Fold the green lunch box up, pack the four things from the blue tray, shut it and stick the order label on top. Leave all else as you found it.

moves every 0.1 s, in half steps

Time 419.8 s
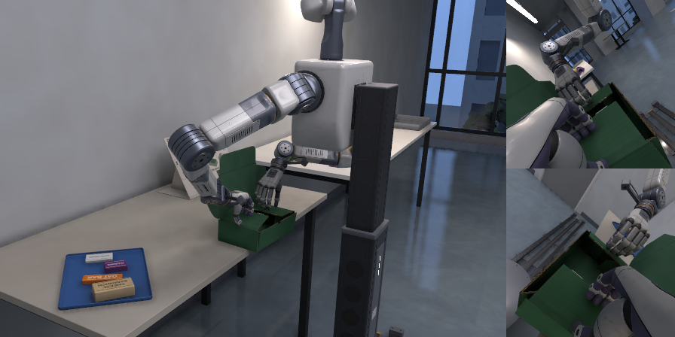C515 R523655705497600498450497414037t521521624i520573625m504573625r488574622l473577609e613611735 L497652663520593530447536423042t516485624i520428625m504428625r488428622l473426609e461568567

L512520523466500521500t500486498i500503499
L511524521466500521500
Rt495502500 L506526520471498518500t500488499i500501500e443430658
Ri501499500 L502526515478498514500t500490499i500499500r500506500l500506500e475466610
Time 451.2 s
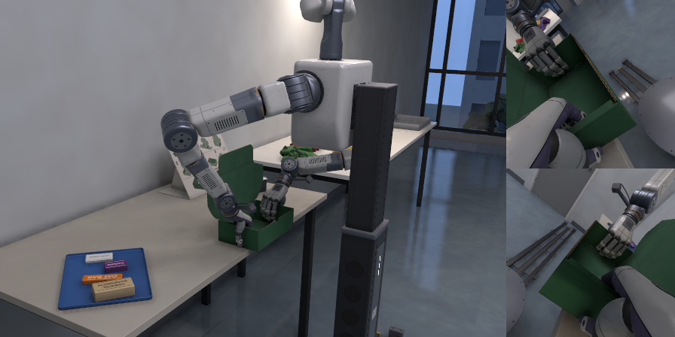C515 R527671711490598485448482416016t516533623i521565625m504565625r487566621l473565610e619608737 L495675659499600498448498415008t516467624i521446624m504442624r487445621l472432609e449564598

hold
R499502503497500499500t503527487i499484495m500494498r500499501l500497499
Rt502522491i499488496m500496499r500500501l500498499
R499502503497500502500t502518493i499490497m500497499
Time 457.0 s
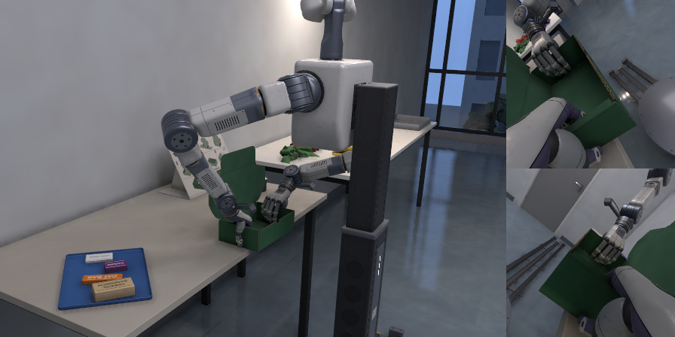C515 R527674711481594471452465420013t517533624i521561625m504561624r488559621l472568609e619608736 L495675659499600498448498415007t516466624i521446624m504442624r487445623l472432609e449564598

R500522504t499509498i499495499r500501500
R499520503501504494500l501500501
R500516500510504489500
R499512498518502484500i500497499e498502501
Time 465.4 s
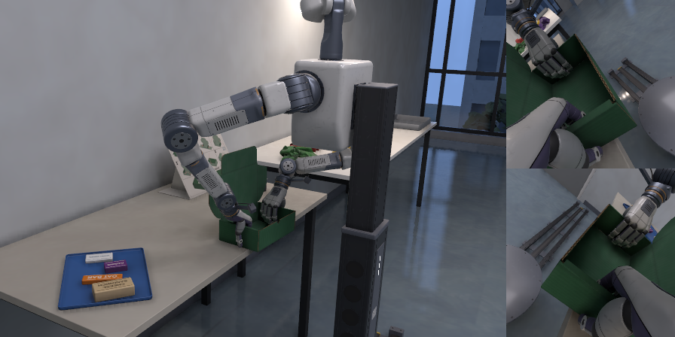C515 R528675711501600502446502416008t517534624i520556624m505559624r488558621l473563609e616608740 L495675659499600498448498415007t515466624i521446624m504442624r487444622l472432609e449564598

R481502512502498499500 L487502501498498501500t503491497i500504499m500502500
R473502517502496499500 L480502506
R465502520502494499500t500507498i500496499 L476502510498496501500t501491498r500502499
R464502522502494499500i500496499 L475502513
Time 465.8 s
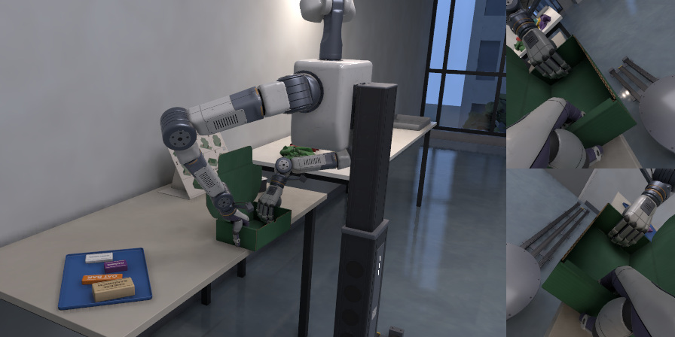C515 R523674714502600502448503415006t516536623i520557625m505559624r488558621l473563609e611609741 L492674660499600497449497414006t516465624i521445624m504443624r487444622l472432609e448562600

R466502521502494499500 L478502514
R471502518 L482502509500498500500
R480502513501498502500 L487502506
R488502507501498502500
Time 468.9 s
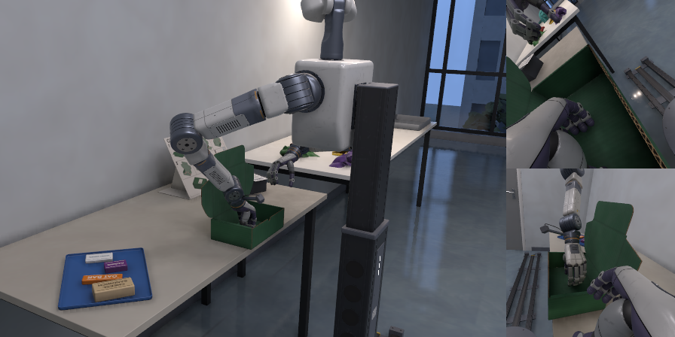C515 R535641737500583444412474461057t515511625i521583625m504582625r488583621l473585609e629595749 L499674684500600500459500409059t515494624i521418625m504420625r487416621l472415609e451569617

R503492536469528491500 Lt501488500i500504501m500500501
R498492534469528491500 Lt501488500
R487494532469528491500 Lt500489500i500503500m500499500
R469498526471526492500 Lt500490500i500502500
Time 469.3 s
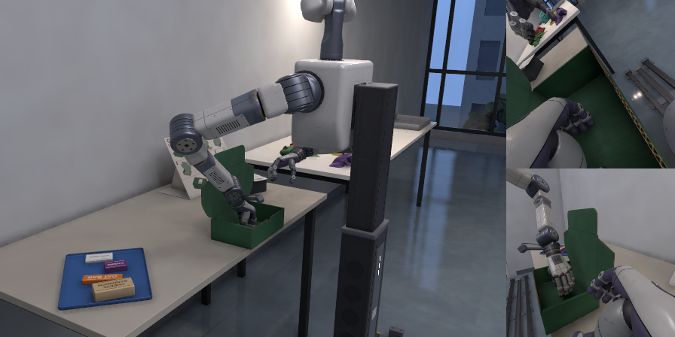C515 R535639743492569428405473484057t515511625i521583625m504582625r488583621l473585609e629596746 L499674684500600501458501409059t515494624i521419625m504420625r487416621l472415609e451570616

R455502523471526492500 Lt500491500m500498500
R450504522471526492500 Lt501492500i500501500
R450504522470528493500
R452504521470528493500 Lt501493500
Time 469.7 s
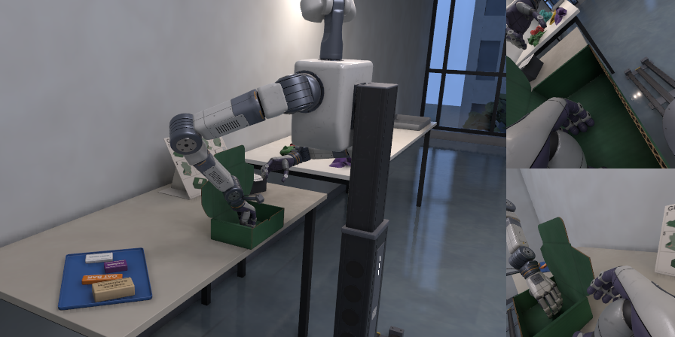C515 R526638747481554418403477507057t515511625i521583625m504582625r488583621l473585609e624601745 L499674684500600500459500409060t515494624i521418625m504420624r487416621l472415609e451570617

R452504521470528493500
R452504521470528490500
R452504521471528492500 Lt500494501
R451504519471528492500 Li500500501m500498501
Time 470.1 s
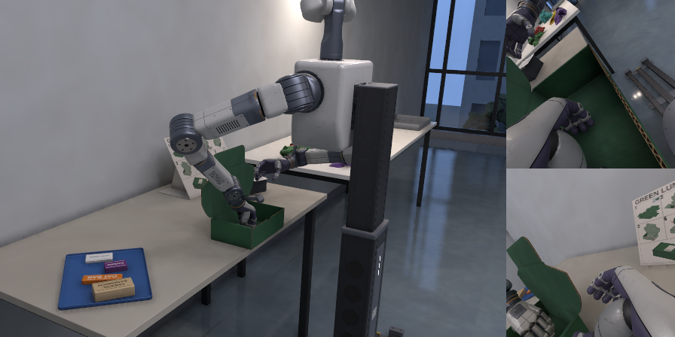C515 R516638751468538413405486529057t515511625i521583625m504582625r488583621l473585609e619605742 L499674685500600500458500409060t515494624i521419625m504420624r487416621l472415609e451570617

R451504519470526493500 Lt500495501
R443502519472524494500 Lt501493500i500501501
R434502515477522493500 Lt501489500i500502500m500499500
R423502498485514495500 Lt501487500i500503500
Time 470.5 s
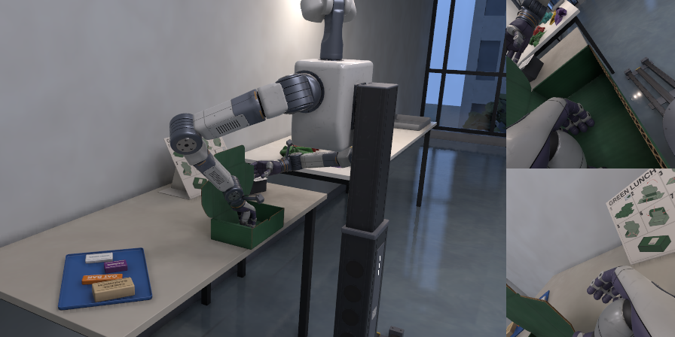C515 R505638754455523414411498546057t515511625i521583625m504582625r488583621l473585609e613609740 L499674685500600500458501409060t515494624i521419625m504420625r487416621l472415609e451570616

R422502480 Lt501488500
R449502456 Lt501489500
R488502439500502500500 Li500503500
R535502438e554496466 Lt501490500
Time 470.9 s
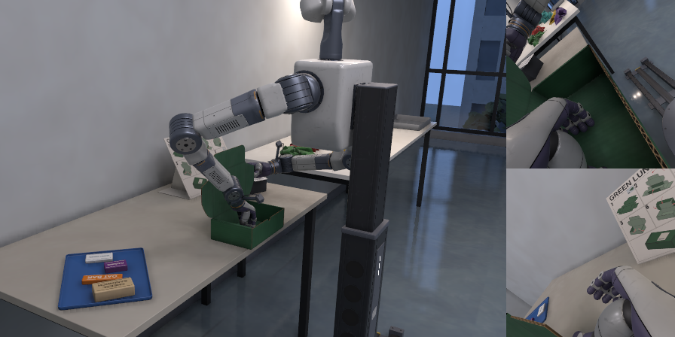C515 R495638746452521415413500549056t515511625i521583625m504582625r488583621l473585609e608612737 L499674684501600500458500409060t515494624i521419625m504419624r487416621l472415609e451569617

R560502446
R560502448t500499500
R542500443t501497500 Li500502501
R511500439 L496526493
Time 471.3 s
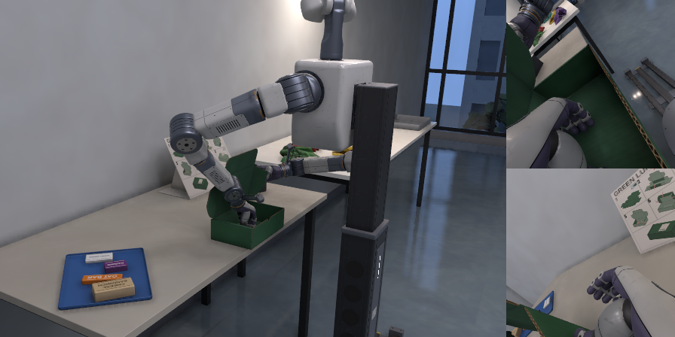C515 R505638737452521415413500549052t514515624i521583625m504582625r488583621l473585609e621610730 L499674685500600500458500409060t515494624i521419625m504420624r487416621l472415609e451569617

R483500435t502493500 Lt501491500
R461502434t502492500
R455502439
R458500448t501495500
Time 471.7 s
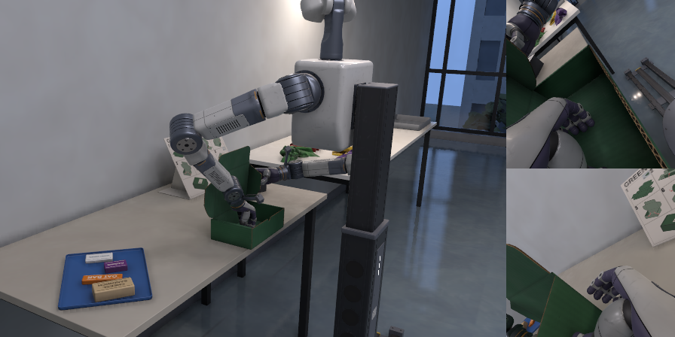C515 R501638723452521415413500549059t515509624i521583625m504582625r488583621l473585609e620612725 L499674685501600501458501409060t515494624i521419625m504419625r487416621l472415609e451570616

R469500462
R482502478t501499500
Rt501501500 Lt500492500i500501500
Rt500502500
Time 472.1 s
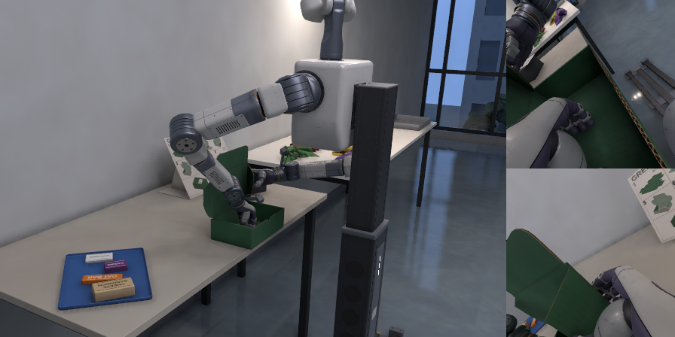C515 R498638718452521415413500549061t516507624i521583625m504582625r488583621l473585609e618613723 L499674685501600501458501409060t515494624i521419625m504419625r487416621l472415609e451570616

Rt500502500
Rt500503500
hold
Rt500503500 Lt501493501
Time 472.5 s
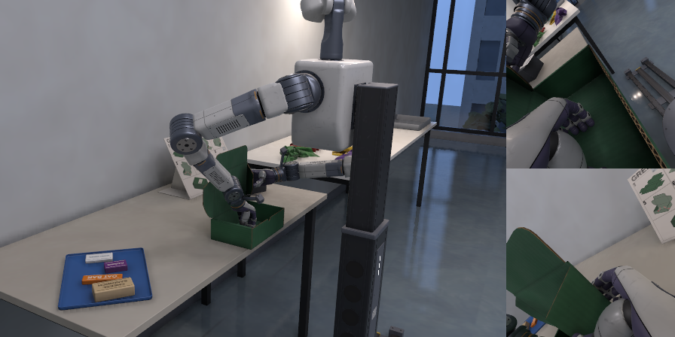C515 R498638718452521415413500549059t516509624i521583625m504582625r488583621l473585609e618613723 L499674685501600500458501409060t515494624i521419625m504419624r487416621l472415609e451570616

R495504503t499503500 Lm500499501
hold
R494502501t499503500 Lt501491500i500502500
Lt501488499i500503500m500501500
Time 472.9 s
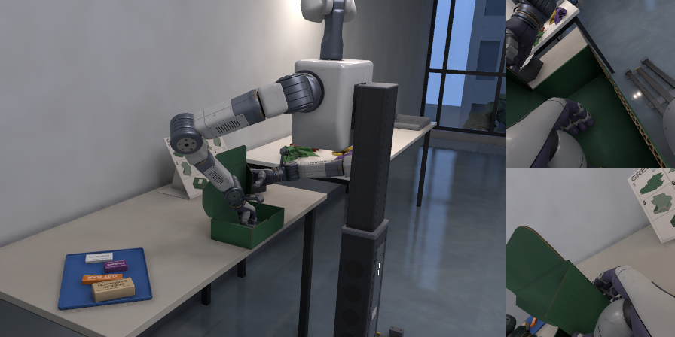C515 R497638718452521415413500549058t516510624i521583625m504582625r488583621l473585609e617613723 L499674685500600500458500409060t515494624i521419625m504419625r487416621l472415609e451569617

Lt501487499
Lt501487500
Rt499501500i500488500m500488500r500488500l500488500 Lt501490501i500502501m500500501
R494502501 Lt501492501i500501501
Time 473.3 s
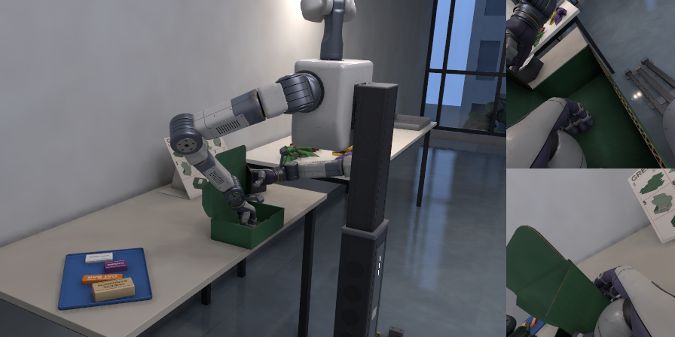C515 R497638718452521415413500549054t516511624i521580625m504579626r488581621l473582610e617613723 L499674685500600500458500409060t515494624i521419625m504419625r487416621l472415609e451570616

R491502501i500488500m500488500r500488500l500490500 Lt501493500
Ri500488500m500488500r500488500l500489500 Lt501491500i500501500
R493502500i500488500m500501500r500489500l500489500 Lt501490500i500502500
R492502498t501518499i500497499m500499499r500499500l500497500
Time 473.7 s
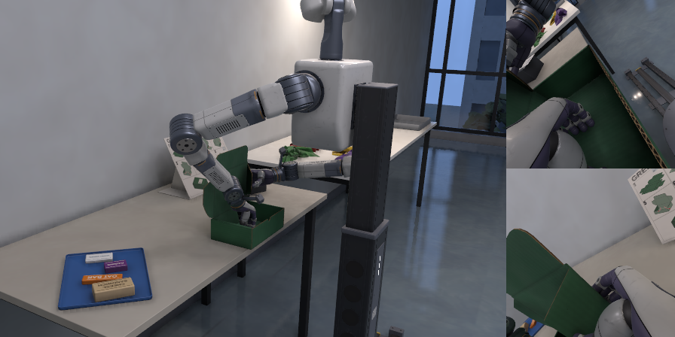C515 R496638718452521415413500549042t514509624i521565626m504566626r488565622l473566610e617613723 L499674685500600501458501409060t515494624i521419625m504419625r487416621l472415609e451570616

R492502498t503534494i500495497m500496497r500501500 Lt501491500i500501500
R492502498t504542488i500489495m500490496r500501500
R493502500t503528491i499485494m500493497r500494498 Lt500492500
R493502500t502519493i499477492m500486497l500492500
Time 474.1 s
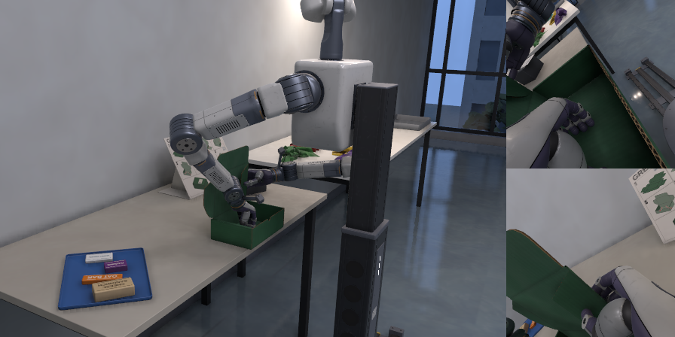C515 R495638717452521415413500549004t517542618i521560623m504562623r488564621l473567610e616614723 L499674685500600501458501409060t515494624i521419625m504419625r487416621l472415609e451570616

R494502501m500487497l500491500 Lm500499500
Rt501515494i499479492m500487497r500498500l500491500 Lt500493500
Rt501518493i498479492m501487496l500493499 Li500500501
Rt501517493i497481492l500497499
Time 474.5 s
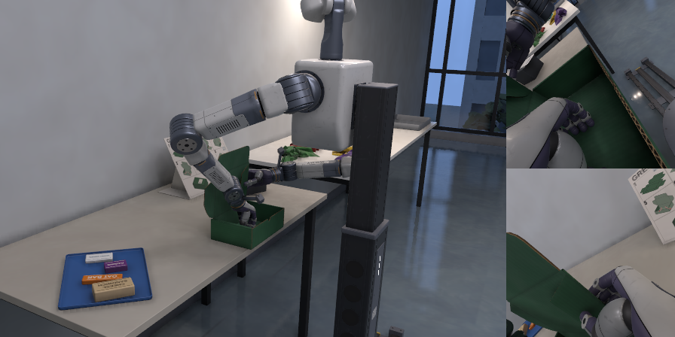C515 R495638718452521415413500549002t517538621i523555624m504556624r488560620l473558610e615614724 L499674685500600500458501409060t515494624i521419625m504419624r487416621l472415609e451570616

Rt500513495i496488495m501490496r500499500l501497499 Lt501493501
Rt499508498i496492497m500494498 Lm500499501
Rt498502500i497495498m499496498r500501501l501499500
Rt498498501i499497499m499496498 Lt501490500i500501500
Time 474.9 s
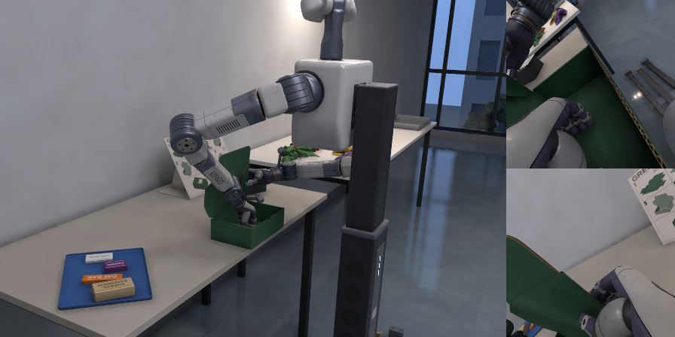C515 R495638718452521415413499549004t516535622i520554624m504555625r488559621l473557609e615614724 L499674685501600501458501409060t515495624i521420625m504419625r487416621l472415609e451570616

Rt499497501i500499500m500497499l501500500 Lt501488500i500502500m500501500
Rt500497501i500501500m500498499 Lt501487500
Rt500497501m500499500l499500500
Rt501497500m500501500 Lt501488500
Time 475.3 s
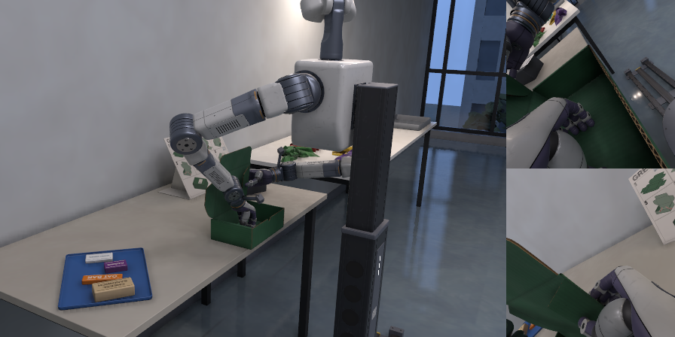C515 R495638718452521415413499549008t515531623i520554624m504554624r488560621l474557609e615614724 L499674685500600500458501409060t515494624i521419625m504418625r487416621l472415609e451570616

Rt501500500m501500500
Rt501503499m500499500l500499500
Rt501505499i500499500
R500502500t500502500m500499500l500499500 L496520493
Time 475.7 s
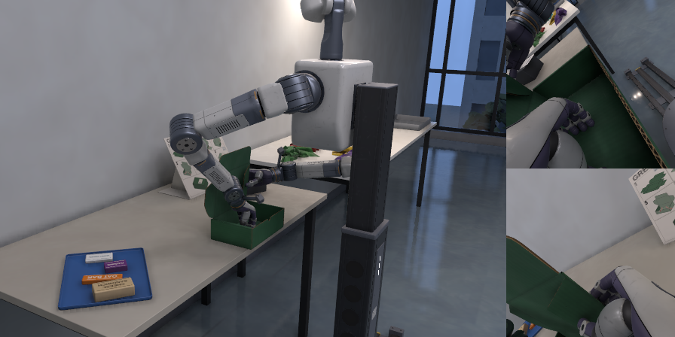C515 R495638718452521415413499549011t515529623i520555624m504556625r488560621l473557610e615614724 L499674685500600500458501409060t515494624i521419625m504418625r487416621l472415609e451570616

R503502505t500498500i500501500m500501500r500501500l500501500 L495510492
R509502511t500496500i500503500m500503500r500503500l500502500 L493488481
R515502517t500495500i500505500m500505500r500505500l500504500 L490464469t500492500i500503500
R521502522t500487500i500519500m500516500r500510500l500517500 L497432457t500504500i500497500m500498500
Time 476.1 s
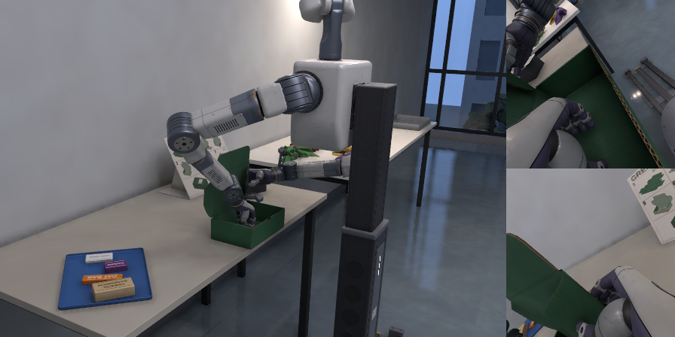C515 R496638719452521415413500549020t515524624i520559625m504559625r488563621l473560610e617613724 L498671681500600500459500409048t516484624i521421625m504419625r487416621l472415609e449567613

R525500529t500479500i500524500m500523499r500516501l500521500 L509412450
R526500531t500479499i500523500m500517500l500515500 L514416454499498498500
Rt500489499i500510500m500511500r500511500l500511499 L509452473499498498500
R504502507t500501500i500502500m500504500l500507499
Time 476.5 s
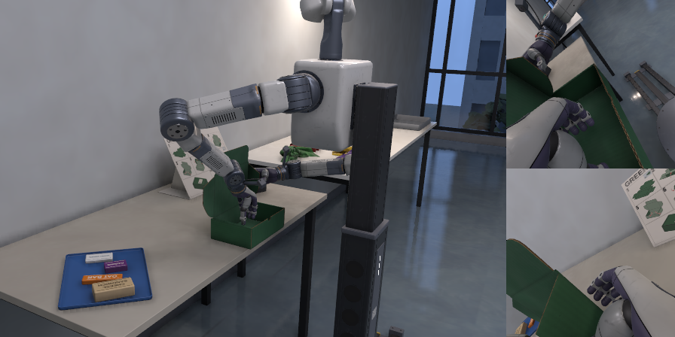C515 R501638724452521415413500549066t515502623i520584625m504581625r488580622l473581610e619612725 L500657673500600500460500409057t515489624i521417625m504418625r487416621l472415609e446556604

R498502501
Rt500504501
R500500500t500503501r500501500 L500500500
R504500502 L500496496502498499500
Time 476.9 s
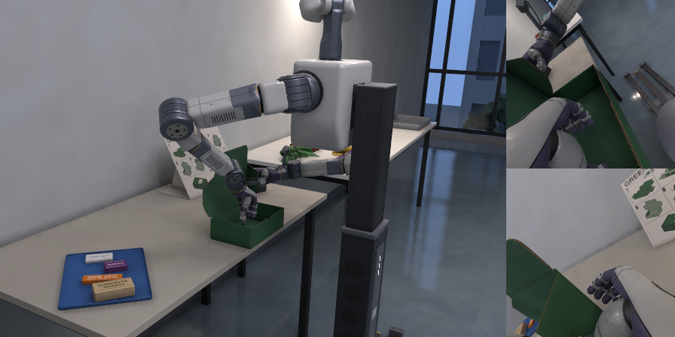C515 R501638725452521415413500549062t515506624i520583625m504583625r488583622l473585609e619612725 L500657673501600500459500409057t515489624i521417625m504417625r487416621l472415609e446556604

R520500521t500502500 L497484480503494493500
R538500542t500501500 L494470464504490488500
R548500555t500502500 L493462455504486483500
R551498555502500499500t500503500 L493462450506484480500
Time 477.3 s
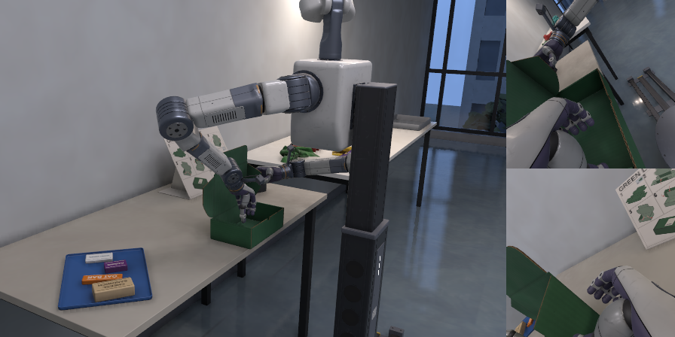C515 R507638732452521415413500549060t515508625i520583625m504583625r487583622l473585609e622610727 L499651667507600503465505406057t515489624i521417625m504417625r487416621l472415609e447554593

R564500542506496499500 L486472447507480477500
R578500522515492498500 L477482441509476473500
R590500489525486499500 L472486440510474470500
R593498461534482498500 L469490444510474470500
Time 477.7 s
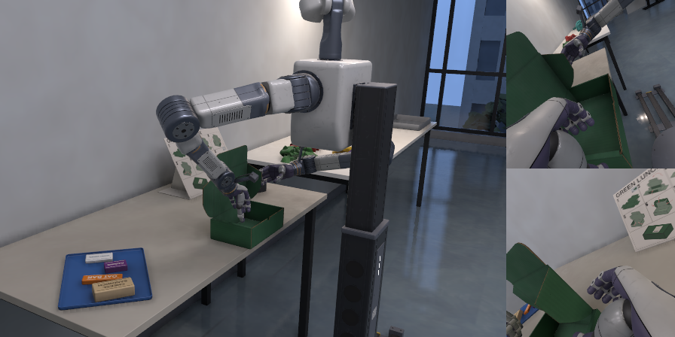C515 R521638737456530415411496545058t515511625i520583625m504583625r487584622l473585609e632604728 L496647657524596511482516403057t515489624i521417625m504417625r487416621l473415609e453551572

R595498445537480498500e580442481 L466492453509474469500
R587498443537482498500 L464494461509474469500
R565502445536482497500 L461494468509472469500
R538504443536480497500 L462496469510472470500e536510452
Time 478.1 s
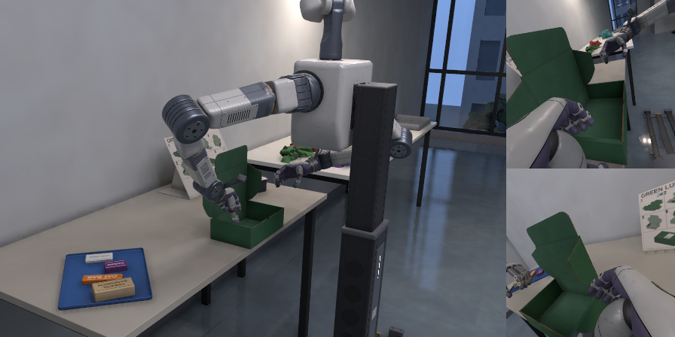C515 R539639726467552421406488531058t515511625i520583625m504583625r487584622l473585609e646593723 L489644649540588523504524403057t515489624i521417625m504417625r487416621l473415609e459549560

R509508443536480497500 L463496467511472469500e539514452
R490510443536480497500 L464496466511474469500e537516458
R480512442536482497500 L463494467510474470500e533512465
R477512441538482497500 L463496467509474469500
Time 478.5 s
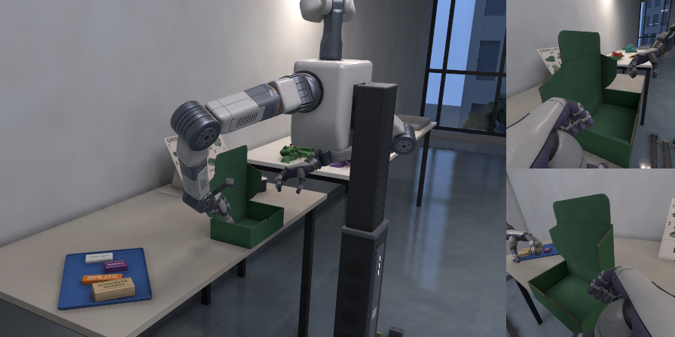C515 R539641714479571433402485515058t515511625i520583625m504583625r487584622l473585609e649590725 L483643643552576538528527408057t515489624i521417625m504417625r487416621l473415609e467551551

R478512443538482497500 L464496468510474470500
R478510443537480498500e480526484 L464496468510474470500
R477510441537482498500 L461496479510472470500
R474512443538482497500 L457498492510472470500
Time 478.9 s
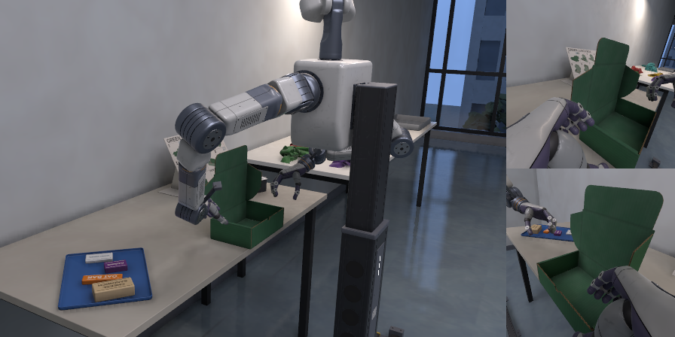C515 R535644704488586451401485498058t515511625i520583625m504583625r487584622l473585609e645594723 L475641637558562553549525417057t515489624i521417625m504417625r487416621l473415609e469552549

R459514453538482497500 L451498512509474469500
R444516467537482496500 L446498527509474469500
R429516476537482496500 L442496539510472470500
R419518480538482497500 L442498539510472470500
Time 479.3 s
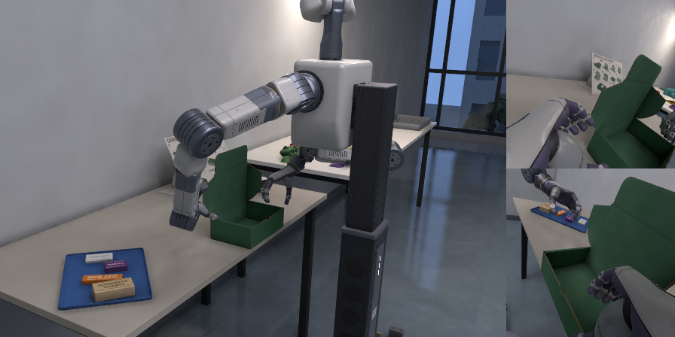C515 R527647697494595471402489484058t515511625i520583625m504583625r487584622l473585609e633606715 L466640641559547566566519427057t515489624i521417625m504417625r487416621l473415609e467557552

R417518481538480497500 L443498538510474470500
R421524483536482497500 L445498537511474469500
R434546489527486497500 L444498539510474470500
R453572496516492499500e454520486 L443498545507476474500
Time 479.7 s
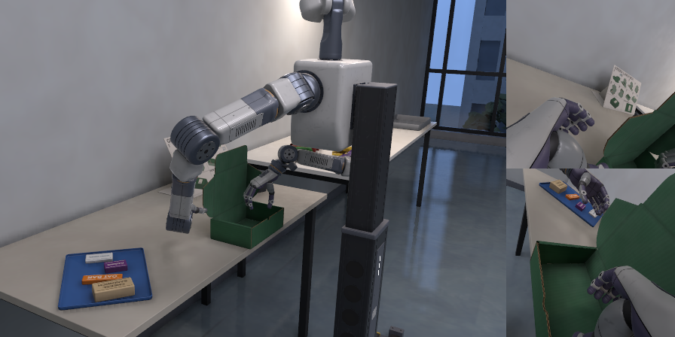C515 R510654694499600496405498469058t515511625i520583625m504583625r487584622l473585609e614616712 L453639650553528580582507444057t515489624i521417625m504417625r487416621l473415609e465562558

R469594503 L447496562506482482500e479520539
R478598507 L459498578503490489500
R490582506 L487498581
R495560503 L517500569
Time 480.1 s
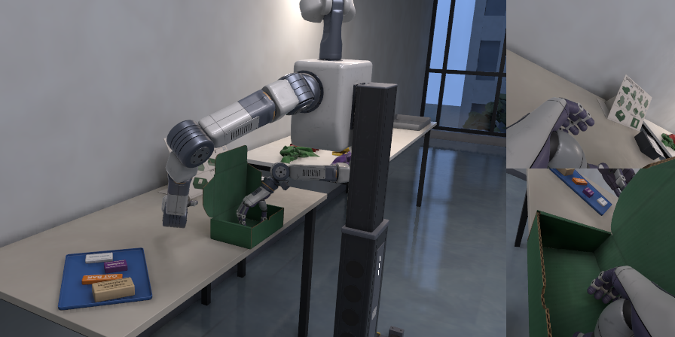C515 R505672695499600499405499468058t515511625i520583625m504583625r487584622l473585609e609618711 L445638664548521585587500451057t515489624i521417625m504417625r487416621l473415609e461566566

R498538501 L535500537500498500500
R502524499 L542500502
R504526500 L552502474
Rt500503500 L566500466
